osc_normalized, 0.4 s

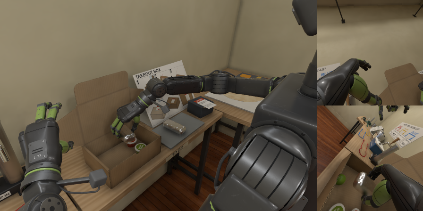R 537 138 941, 24 13 -96, 19 97 17, 50, tips 16 13 124, 24 78 126, 6 78 125, -10 42 56, -22 42 51. L 465 379 1128, 75 -56 -34, -41 1 -91, 89, tips 15 5 124, 24 -99 125, 6 -99 125, -10 -40 66, -21 -39 60. Base. Camera 23 506 1412, 59 -65 -49, -73 -68 2

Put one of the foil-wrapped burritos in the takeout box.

[0.069, 0.420, -0.042, 0.051, -0.005, -0.061, 0.26, 0.000, 0.000, 0.000, 0.000, 0.000, 0.000, 0.000, 0.000, 0.000, 0.000, 0.000, 0.000, 0.000, 0.000, 0.000, 0.000, 0.003, -0.001, 0.000, 0.000, 0.000, -0.83, 0.000, 0.000, 0.000, 0.000, 0.000, 0.000, 0.000, 0.000, 0.000, 0.000, 0.000, 0.000, 0.000, 0.000, 0.000, 0.000, 0.000, 0.000]
